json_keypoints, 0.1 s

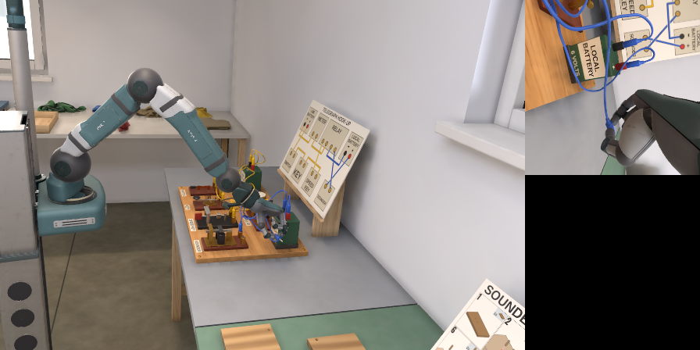R 623 -306 106, 14 -56 -82, 99 13 7, 2, tips 17 34 107, 19 57 108, 6 45 62. Base. Camera 38 -1443 755, 39 86 -33, 92 -39 7
{"arm": {"points": [606.9, -239.6, 204.3, 612.4, -307.7, 105.0, 633.9, -304.8, 106.6], "thumb": [17.1, 34.1, 106.9], "index": [18.7, 56.6, 108.4], "middle": [6.5, 45.0, 62.5]}, "base": [0.0, 0.0, 0.000]}

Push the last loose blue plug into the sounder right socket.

{"arm": {"points": [598.7, -236.2, 251.5, 607.2, -291.9, 145.2, 627.1, -291.8, 148.6], "thumb": [20.1, 52.1, 95.9], "index": [22.0, 40.6, 97.4], "middle": [6.5, 44.7, 63.1]}, "base": [-0.1, 0.0, 0.000]}
